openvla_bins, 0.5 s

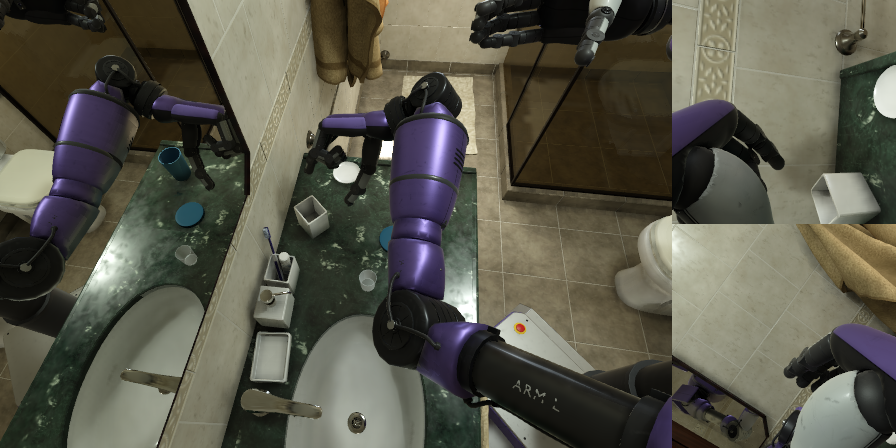R 349 -342 643, -74 61 -28, -66 -61 44, 168, tips 26 -18 216, 37 182 218, 7 183 219, -22 184 213, -49 181 180. L -15 -113 952, -42 78 46, 73 59 -34, 80, tips 27 -9 218, 27 -155 220, 11 -76 130, -17 -70 116, -37 -68 104. Camera 950, -7 -50 -87

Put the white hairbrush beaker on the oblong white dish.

128 128 128 128 128 128 255 128 128 128 128 128 128 128 128 128 128 128 128 128 128 128 116 136 164 87 113 145 121 128 128 128 128 128 128 128 128 128 128 128 128 128 128 128
